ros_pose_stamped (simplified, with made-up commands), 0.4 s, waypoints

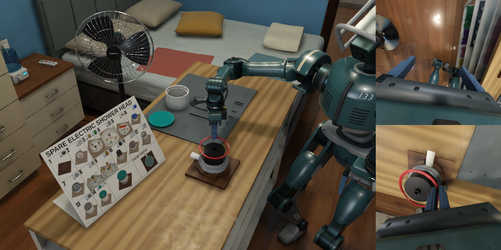R 493 -293 928, 10 13 -99, -62 -76 -16, 6. L 436 276 1037, 1 0 -100, 22 -98 0, 110. Base. Camera 1212 490 1802, -47 -63 -61, -80 60 0
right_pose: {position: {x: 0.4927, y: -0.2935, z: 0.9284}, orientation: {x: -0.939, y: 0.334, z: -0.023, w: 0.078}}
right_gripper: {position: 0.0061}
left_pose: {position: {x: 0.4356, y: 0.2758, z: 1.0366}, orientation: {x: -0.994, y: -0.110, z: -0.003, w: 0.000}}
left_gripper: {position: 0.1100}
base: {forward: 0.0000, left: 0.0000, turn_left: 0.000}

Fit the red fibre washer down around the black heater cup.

right_pose: {position: {x: 0.4925, y: -0.2936, z: 0.8972}, orientation: {x: -0.939, y: 0.335, z: -0.024, w: 0.079}}
right_gripper: {position: 0.0059}
left_pose: {position: {x: 0.4357, y: 0.2757, z: 1.0364}, orientation: {x: -0.994, y: -0.111, z: -0.003, w: 0.000}}
